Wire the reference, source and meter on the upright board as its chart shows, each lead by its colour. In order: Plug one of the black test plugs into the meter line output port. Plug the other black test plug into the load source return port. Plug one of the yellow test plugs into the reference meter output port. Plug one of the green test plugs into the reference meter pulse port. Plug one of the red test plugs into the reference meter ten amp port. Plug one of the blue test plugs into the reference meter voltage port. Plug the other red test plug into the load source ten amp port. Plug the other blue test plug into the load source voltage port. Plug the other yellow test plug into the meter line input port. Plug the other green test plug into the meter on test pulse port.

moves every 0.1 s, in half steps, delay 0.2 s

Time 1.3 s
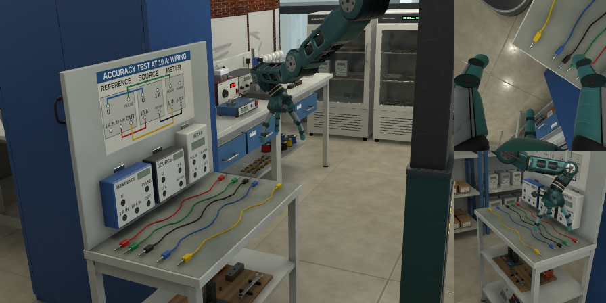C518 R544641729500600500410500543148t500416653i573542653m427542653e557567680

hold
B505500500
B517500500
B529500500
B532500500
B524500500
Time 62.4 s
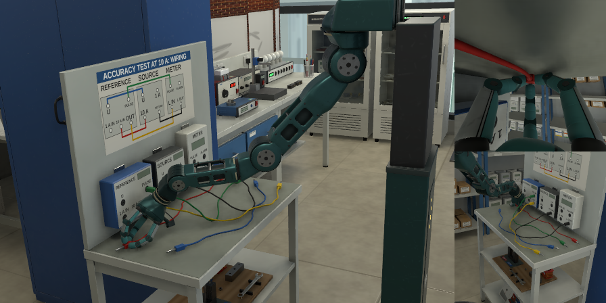C518 R418682608439564453528462412010t500486651i514508651m491505651e522625621

R527446486499502498500
R522436490496512495500
R518424496492526490500
R515404501490540484500
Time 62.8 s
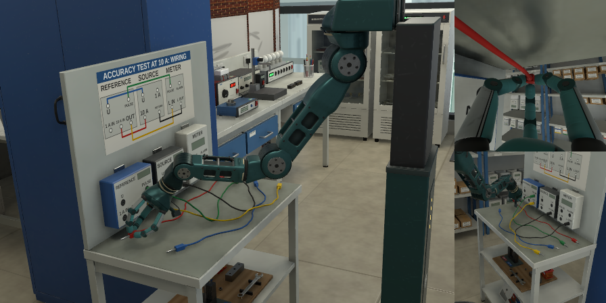C518 R423669605439565455523461411010t500486651i514508651m491505651e529630620

R519392506490552482500
R537404521493558487500
R554430538498562494500
R564476554503560508500
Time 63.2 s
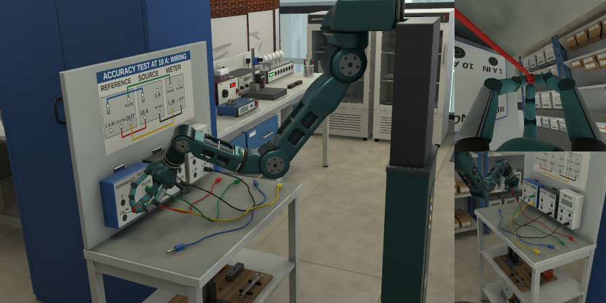C518 R429649608432569475486454412010t500486651i514508651m491505651e526627615

R564518562506556517500
R541558551507558513500
R511582532505562502500
R490586519507560495500
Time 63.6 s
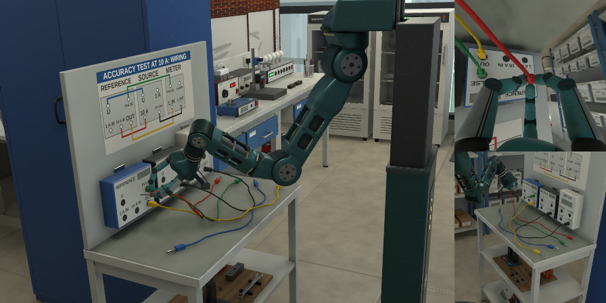C518 R441651620423563509453454425010t500486651i514508651m491505651e536634614

R478572516509552495500
R475546513509540495500
R479522512506528494500
R488506508502514495500
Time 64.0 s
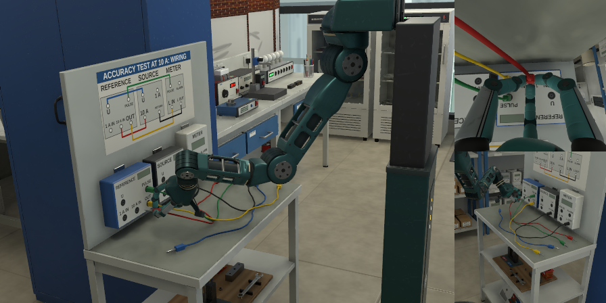C518 R438666625435564541426459446010t500486651i514508651m491505651e526627609

hold
hold
R500500500
R498500501
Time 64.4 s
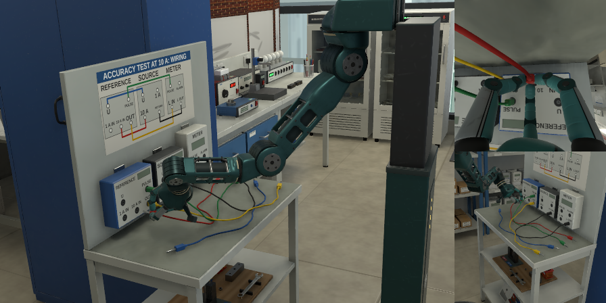C518 R436667626439564546422462450010t500486651i514508651m491505651e522623608

R487500507
R477500514501500502500
R476500515
R477500512
R481500511
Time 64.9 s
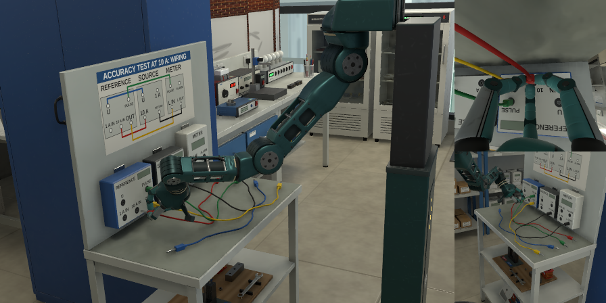C518 R433667628439564546422461450010t500486651i514508651m491505651e518620608

R481498511
R480500509
R480500509
R477498512
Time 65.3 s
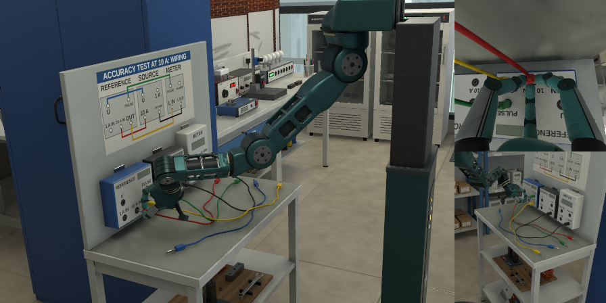C518 R428667631439564546422462450010t500486651i513508651m491505651e514615609

R475500513
R473498514
R474498516m502499499
R481498511
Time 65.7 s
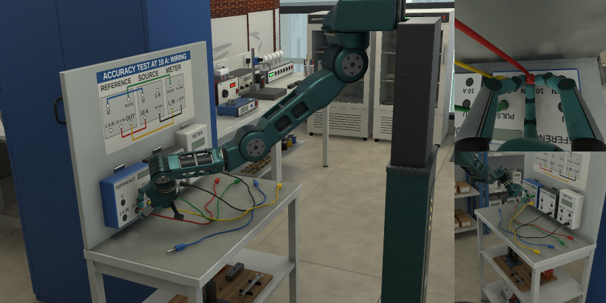C518 R425667632439564546422462450010t500486651i513507650m491505651e509609610

R487498507m498501500
R496500501m495503501
R508500497m493504502
R508500497m491505503
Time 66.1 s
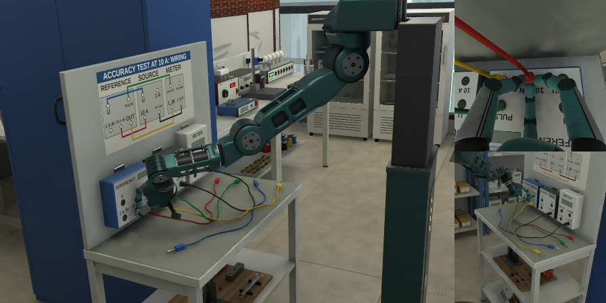C518 R424667633439564546422462450007t500486651i513507650m495503648e509609610

R508500497
Rm499500501
Rm500500502
Rm503499502
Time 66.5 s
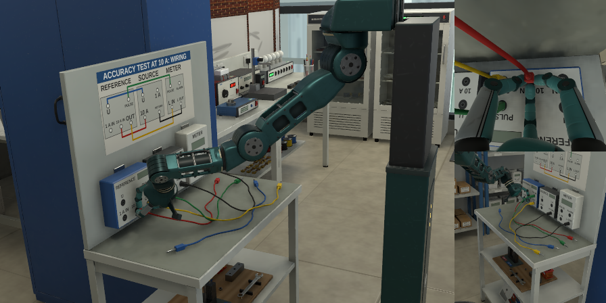C518 R425667633438564546423461450009t500486651i513507650m491505649e511611610

Rm502499501
Rt500510495i488493493m500500499
R504500499t500501500i499500500m499501499
R506500498t500499500i501500500m498501499
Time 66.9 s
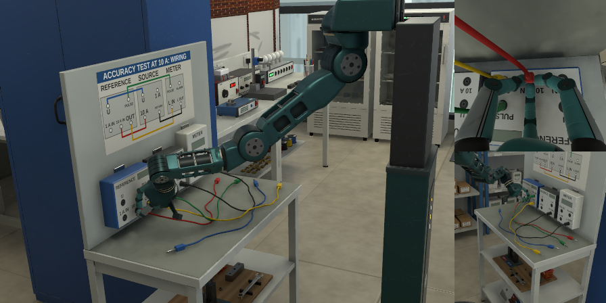C518 R425667632438564546423461450009t500486651i513507650m492504651e511611610

R508500497t500499500i501501500m497502500
R509500495499494498500t500499499
R509500495500486500500
R511500494500484500500
